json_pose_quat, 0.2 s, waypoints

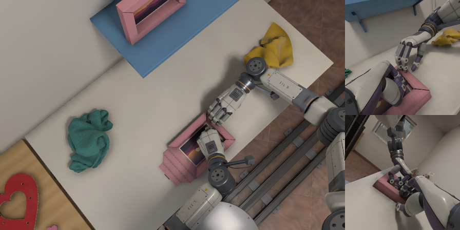R 448 -314 810, -5 55 -83, -9 83 56, 24, tips 15 28 124, 21 66 125, 4 67 125, -13 67 122, -27 69 109. L 422 -268 794, 16 -42 -89, -93 24 -28, 0, tips 21 -44 80, 17 -46 124, 6 -44 74, -10 -40 66, -23 -39 60. Base. Camera 390 -26 1816, 18 -16 -97, -67 -75 0
{"right": {"position": [0.448, -0.314, 0.810], "rotation": [0.012, 0.051, -0.956, -0.290], "gripper": 0.024, "thumb": [0.015, 0.028, 0.124], "index": [0.021, 0.066, 0.125], "middle": [0.004, 0.067, 0.125], "ring": [-0.013, 0.067, 0.122], "little": [-0.027, 0.069, 0.109]}, "left": {"position": [0.422, -0.268, 0.794], "rotation": [0.060, 0.576, -0.785, 0.222], "gripper": 0.000, "thumb": [0.021, -0.044, 0.080], "index": [0.017, -0.046, 0.124], "middle": [0.006, -0.044, 0.074], "ring": [-0.010, -0.040, 0.066], "little": [-0.023, -0.039, 0.060]}, "base": [0.000, 0.000, 0.000]}

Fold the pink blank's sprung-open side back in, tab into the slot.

{"right": {"position": [0.450, -0.315, 0.800], "rotation": [0.018, 0.049, -0.957, -0.285], "gripper": 0.021, "thumb": [0.015, 0.027, 0.124], "middle": [0.004, 0.064, 0.126]}, "left": {"position": [0.421, -0.272, 0.790], "rotation": [0.059, 0.574, -0.788, 0.215], "index": [0.016, -0.049, 0.125], "little": [-0.022, -0.039, 0.061]}}
